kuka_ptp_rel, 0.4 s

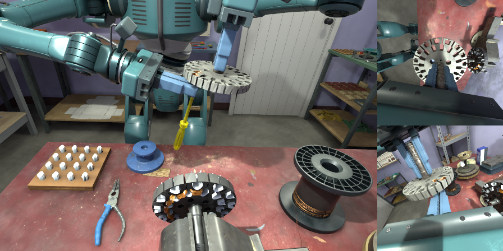R joints 77 34 -89 103 -48 19 -48, 450 91 270, 7 96 -25, 98 -11 -14, 3. L joints 99 42 -79 104 -75 98 -30, 434 145 321, -1 -14 -99, 100 -8 0, 17. Torso joints 391. Base. Camera 844 77 432, -85 3 -53, 0 100 4

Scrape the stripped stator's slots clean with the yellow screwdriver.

R: PTP_REL {A1 -0.41, A2 0.28, A3 0.59, A4 -0.17, A5 -0.07, A6 0.63, A7 -0.18}
R: GRIP(0.3)
L: PTP_REL {A1 -0.02, A2 -0.15, A3 -0.11, A4 -0.07, A5 -0.14, A6 0.01, A7 0.09}
L: GRIP(0.0)
